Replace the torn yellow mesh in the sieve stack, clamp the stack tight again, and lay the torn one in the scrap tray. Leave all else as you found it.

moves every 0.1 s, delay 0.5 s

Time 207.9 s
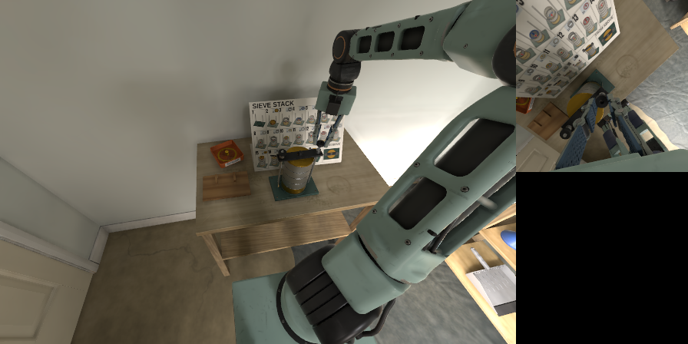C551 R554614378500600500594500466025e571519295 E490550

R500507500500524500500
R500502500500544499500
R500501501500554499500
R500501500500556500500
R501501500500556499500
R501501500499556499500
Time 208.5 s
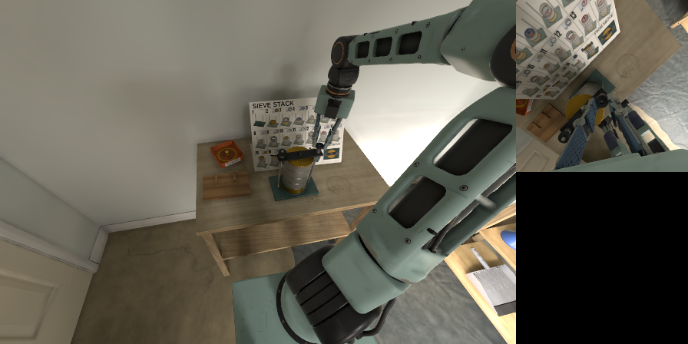C551 R554616378499600500591500460025e570519296 E490550

R501501500500556500500e488496502
R501501500500556499500
R501501500499557499500
R501501499499555500500
R501501499500555500500
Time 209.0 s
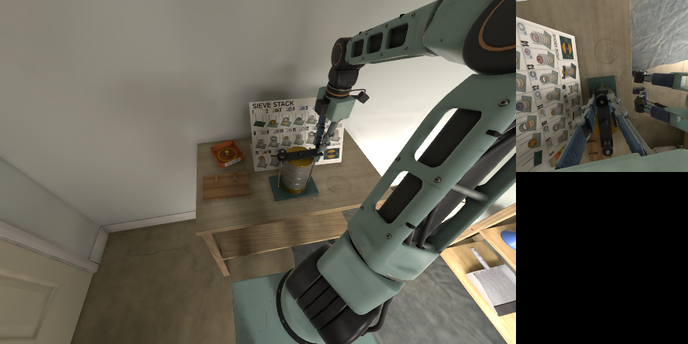C551 R554616378500600500503500400025e559514296 E490550

R501501499499557500500
R500501499499557500500
R500501499500556499500e492498501
R500501499500557500500
R500501499499556500500
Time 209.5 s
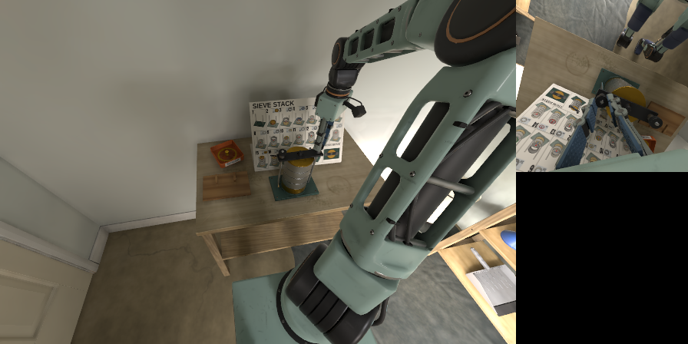C551 R554616378500600500421500438025e552512297 E490550

R500501499499557500500
R500501499500556500500
R500500499500556500500
R499500499500555500500
R499500499500556500500
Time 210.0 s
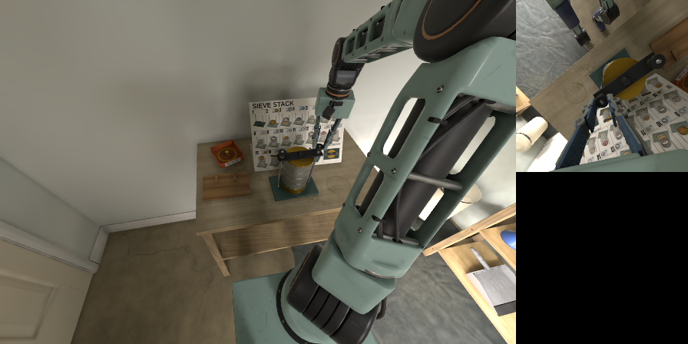C551 R554616378500600501408500539025e547511298 E490550

R499500499500557500500
R499500499500556500500e496500502
R499500500500556500500
R499500500500556500500
R500500500500552500500
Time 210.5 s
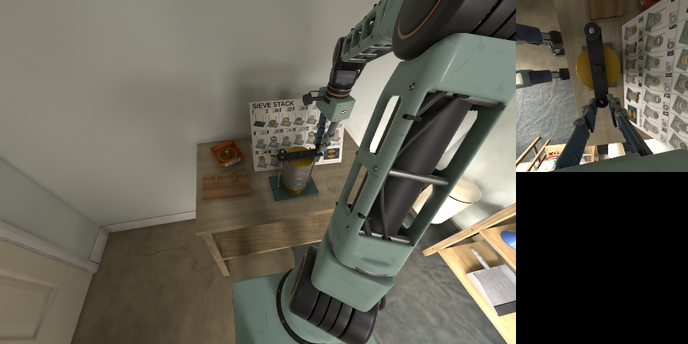C551 R554616378500600500489500599025e542510298 E490550

R500500500500532500500
hold
hold
hold
R500500500500500500518
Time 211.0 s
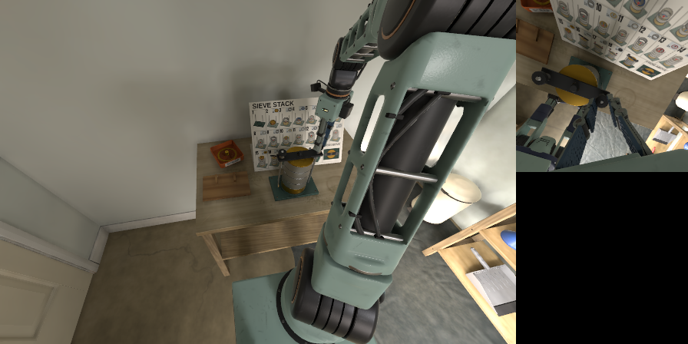C551 R554616378500600500581500558025e538510299 E490550

hold
hold
hold
hold
hold
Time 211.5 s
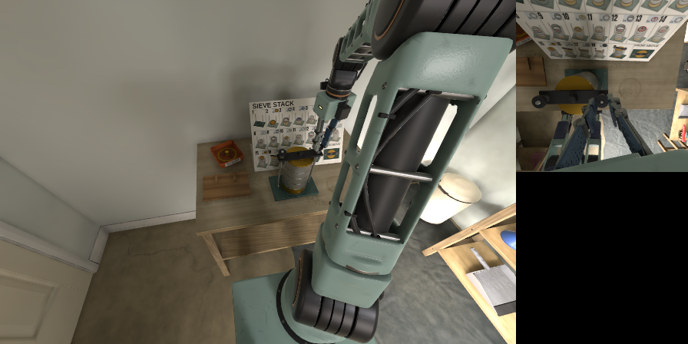C551 R554616378500600500591500542026e538510299 E490550

R500500500500488500500
R500500500500465500500
R500500500500449500500
R500500500500444500500
R500500500500444500500e510501499
R500500500499444500500
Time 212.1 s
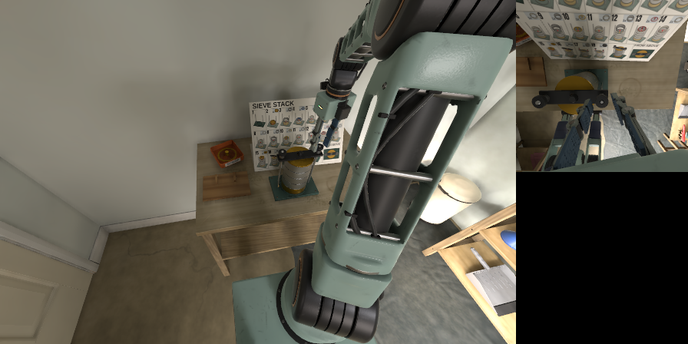C551 R554616378500600500590500544043e538510299 E490550

R500500500500444500500
R499500500500445500500
R500500500500444500500
R500500501499444501500
R500500500499444501500e512502499
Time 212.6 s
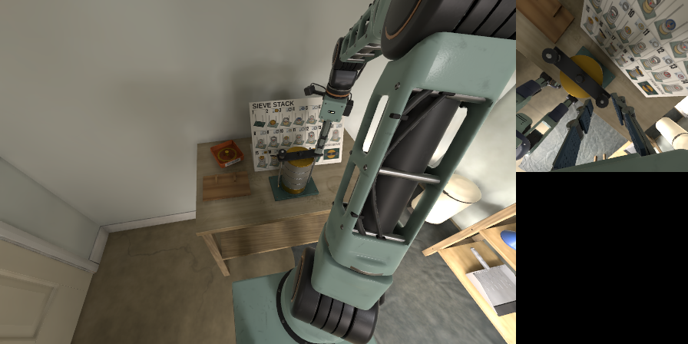C551 R554616378500600500515500599043e542511299 E490550

R500500500500443500500
R501500500500443500500
R500500500500444500500
R500500500500445500500
R500500500500444501500
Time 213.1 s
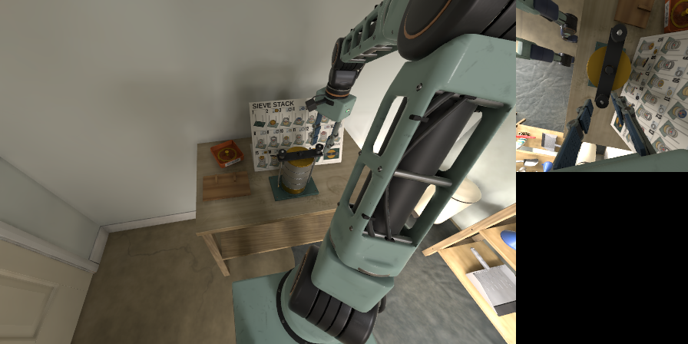C551 R554616378500600500422500563043e547511298 E490550

R500501500499444500500e514504499
R500501500500444500500
R500500500500444500500
R500500500500444500500
R500500500500444500500
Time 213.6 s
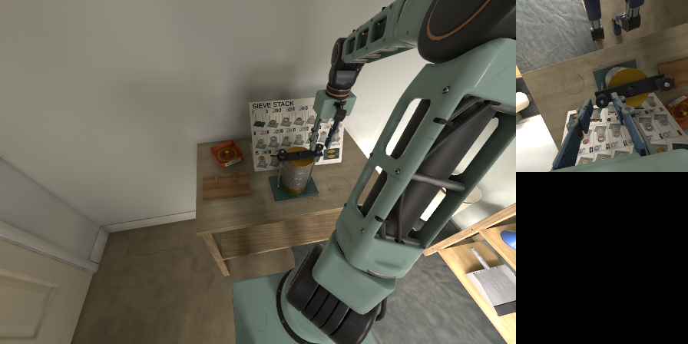C551 R554616378500600500407500462043e552512297 E490550

R500500500500444501500e518507499
R500500500499444501500
R500500500500445500500
R499500500500445500500
R500500500500444500500e521511500
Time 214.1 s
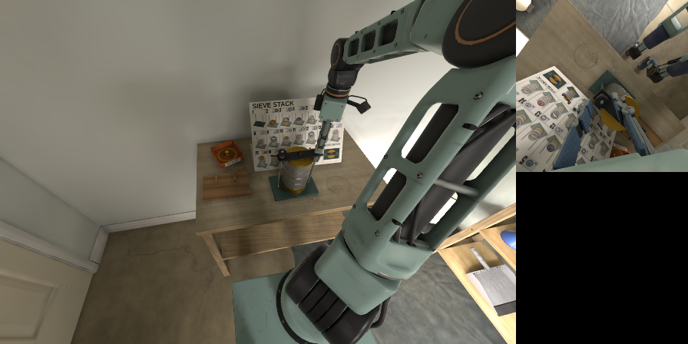C551 R554616378500600500488500401043e559514296 E490550

R501501501500457500473
R500500500500480500500
hold
hold
R500500500500500500500
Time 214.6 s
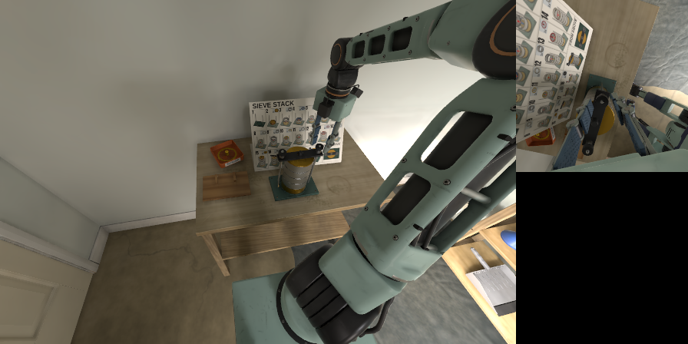C551 R554616378500600500586500450043e569518296 E490550

hold
R500500500500513500500
R500500500500535500500
R500501500500551500500
R500501500500556500500
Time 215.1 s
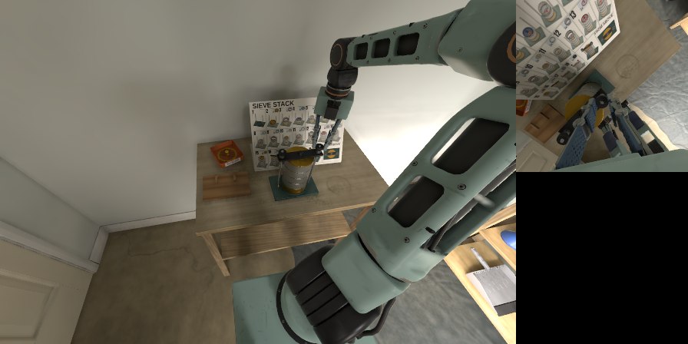C551 R554616378500600500594500466025e571519296 E490550

R500501500500556500500
R500501500500556500500
R500501500500556499500e486495501
R500501500500556499500
R500500500500555500500
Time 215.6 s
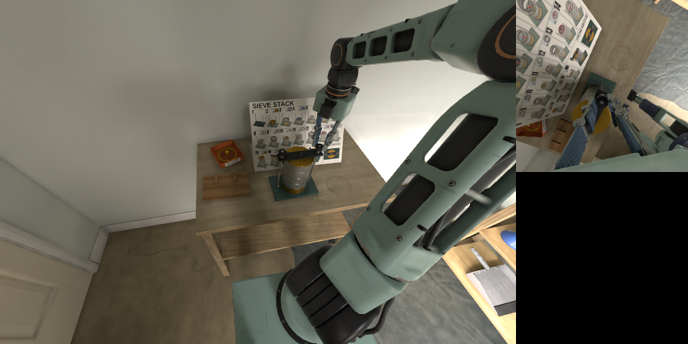C551 R554616378500600500562500421025e564516296 E490550

R500500500500556500500
R500500500500556500500
R500501500500556499500
R500501499500557499500
R500501499500557500500e493498501
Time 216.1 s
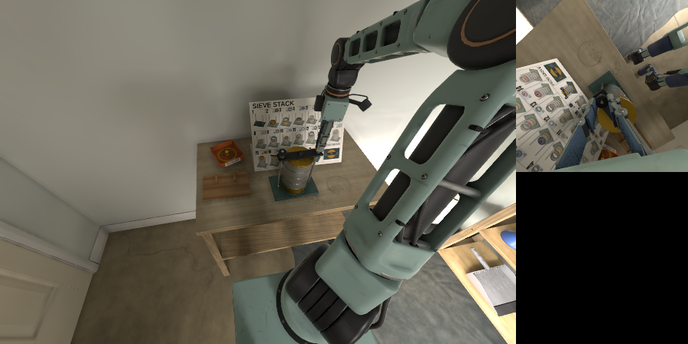C551 R554616378500600500462500407025e556513297 E490550

R500501499500556500500
R500501499500556500500
R500501499500556500500
R500501499500556499500
R500501499500556499500
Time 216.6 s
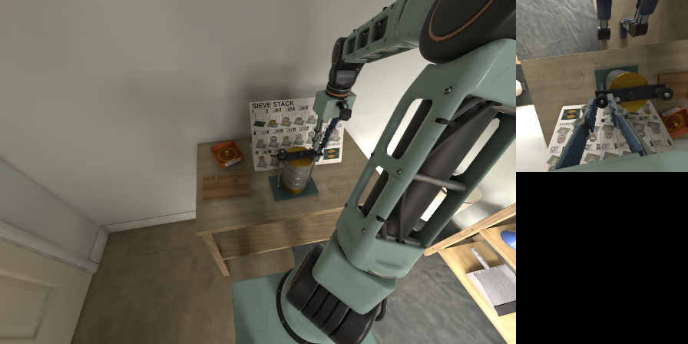C551 R554616378500600500400500498025e549511297 E490550

R500500499499556500500
R500500499499556500500
R500500499500556499500e495500501
R500500499500556499500
R500500499500556500500
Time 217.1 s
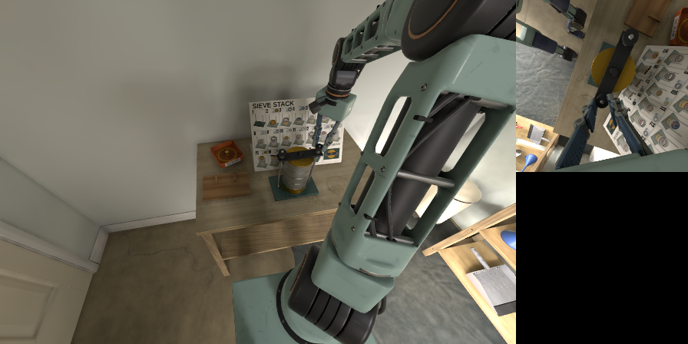C551 R554616378500600500440500580025e544511298 E490550

R500500499500556500500
R500500499500557500500
R500500499500544500500
R500500499500521500500
hold
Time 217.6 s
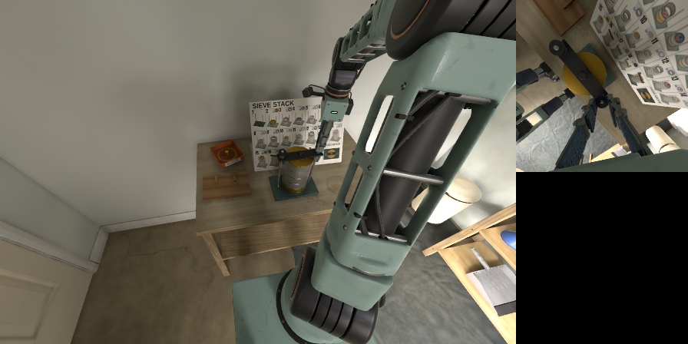C551 R554616378500600500540500591025e540510299 E490550

hold
R500500499500500500518
hold
hold
hold
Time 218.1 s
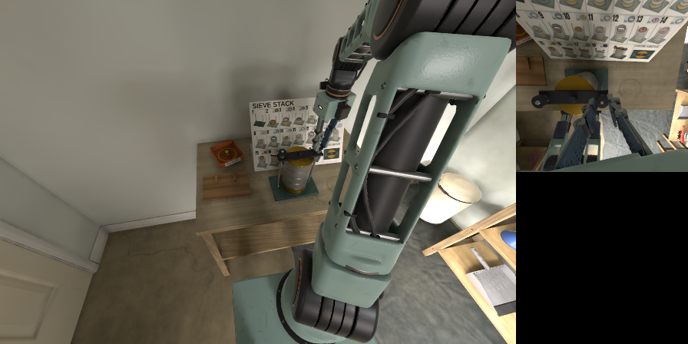C551 R554616378500600500591500542025e538510299 E490550

R500500501500496500500
R500500501500476500500
R500501500499455500500
R501500500500446500500
R500500500500444500500
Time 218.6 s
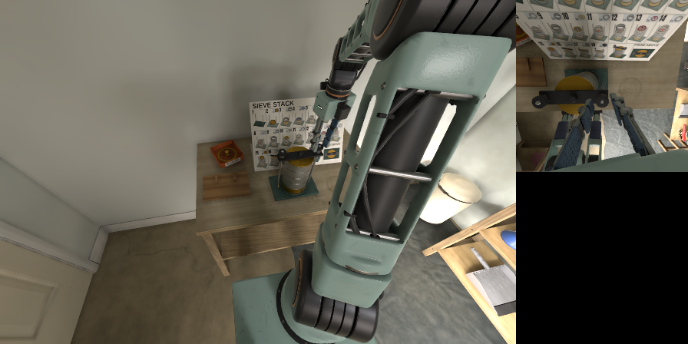C551 R554616378500600500591500542043e538510299 E490550

R500500500500444500500e511500498
R499500500500444501500
R501500500500444501500
R500500500500443500500
R500500500500445500500
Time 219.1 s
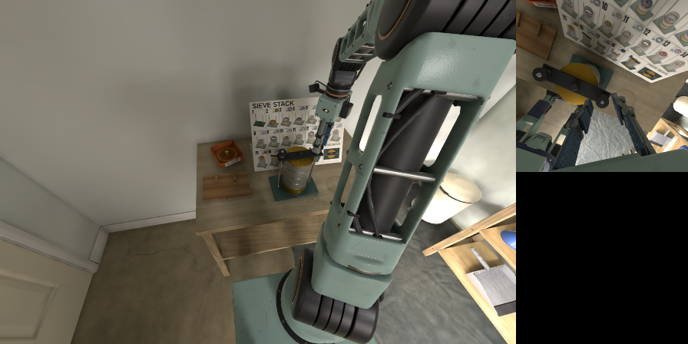C551 R554617378500600500546500589043e540510299 E490550

R500500500500444500500
R500500500500443500500
R500500500499444500500e512503499
R500500500499443500500
R500500500500445500500
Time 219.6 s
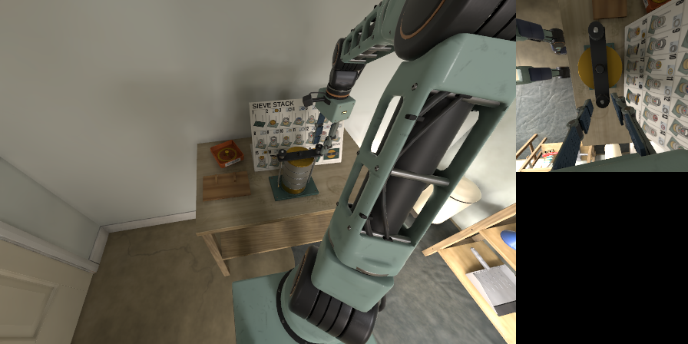C551 R554617378500600500445500584043e545511298 E490550

R499500500500445501500
R500500500500444500500
R501501500500443500500
R500500500500444500500e515504499
R500500500500444500500
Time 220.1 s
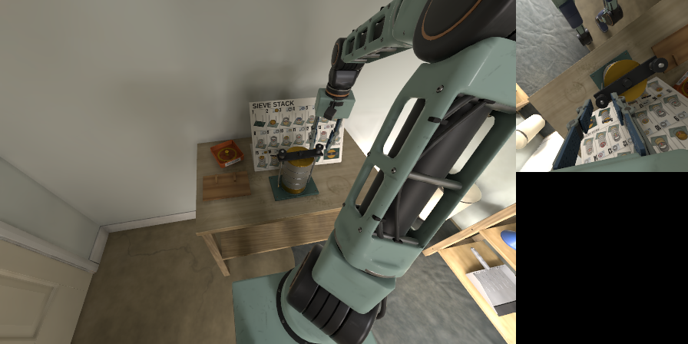C551 R554616378500600500400500493043e550512297 E490550

R500500500500443500500
R499500500499444500500
R500500500499444500500
R501501500500444501500e519508499
R500500500500444501500
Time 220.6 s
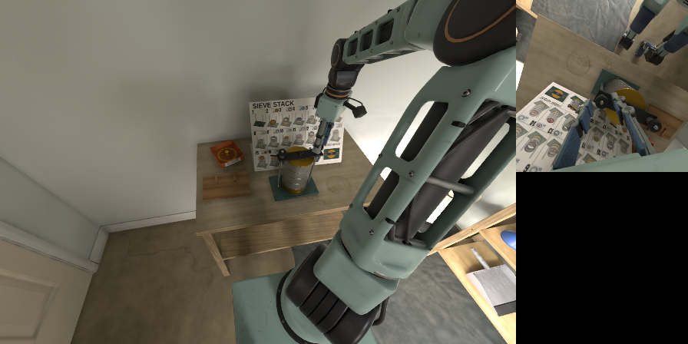C551 R554617378500600500457500410043e557513296 E490550

R500500500500444500500
R500500501500448500473
R500500500500468500500
R500500500500488500500
hold
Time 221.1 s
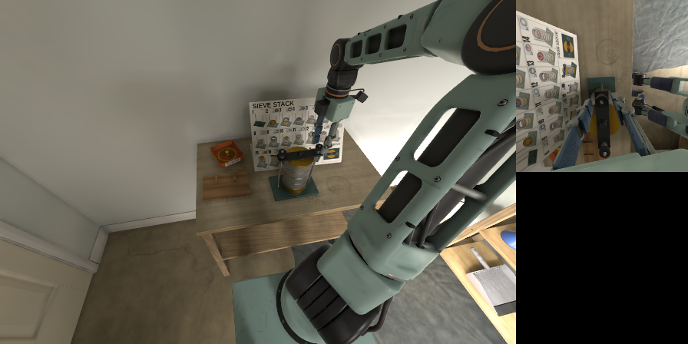C551 R554617378500600500558500418043e566517296 E490550

hold
hold
R500500500500504500500
R500500500500524500500
R500500500500545500500e488493500
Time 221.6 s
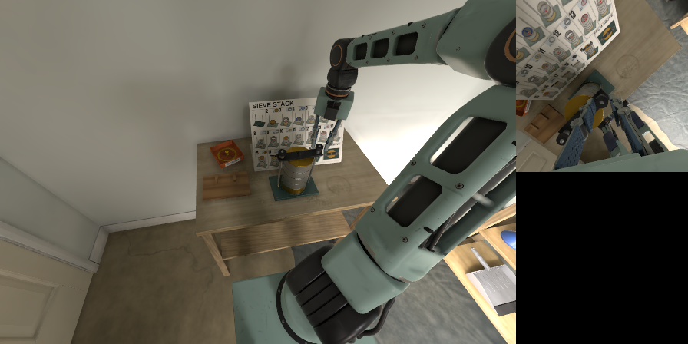C551 R554617378500600500594500466026e570519296 E490550

R500501500500554500500
R500501500500555500500
R500501500500556500500
R500501500500557500500
R500501500500557499500
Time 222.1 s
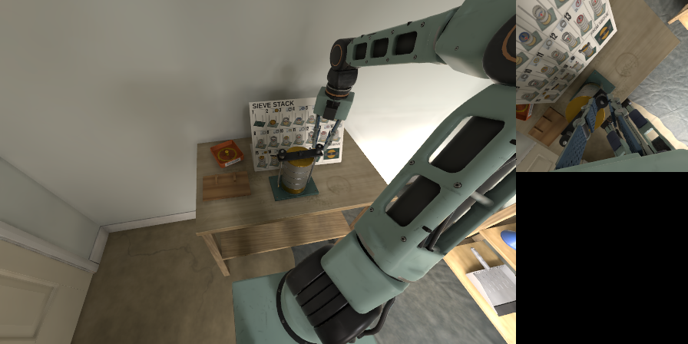C551 R554617378500600500583500444025e567518296 E490550

R500500500500556499500
R500500500500555499500e489497501
R500500499500557499500
R500500499500556500500
R500500499500555500500
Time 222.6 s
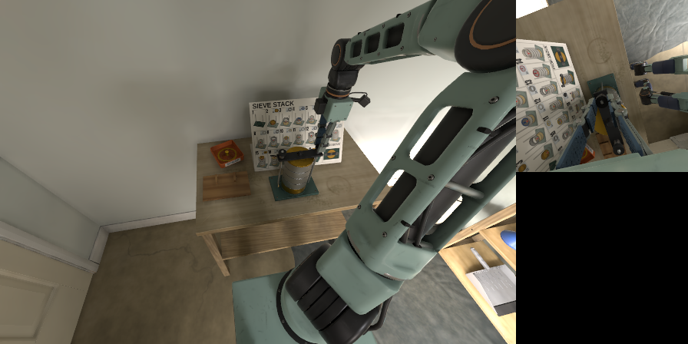C551 R554617378499600500492500400025e557514297 E490550

R500500499500556499500
R500500499500557499500
R500500499500556500500
R500501499500557500500
R500501499500557499500
